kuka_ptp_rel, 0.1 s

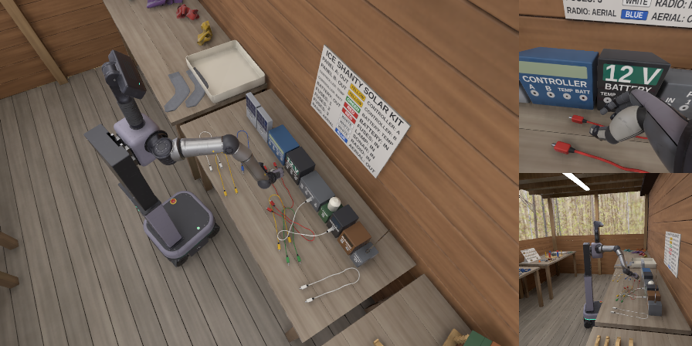R joints 103 38 -24 74 -70 55 96, 511 -435 872, 37 59 -72, 85 -53 0, 14, tips 12 21 105, 13 58 106, 6 36 62, -9 34 55. Torso joints 833. Base. Camera -205 -1005 2340, 37 36 -86, 71 -71 1

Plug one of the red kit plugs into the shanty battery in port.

PTP_REL {A1 -1.33, A2 -0.30, A3 0.80, A4 -1.56, A5 0.21, A6 -0.47, A7 0.63}
GRIP(13.7)
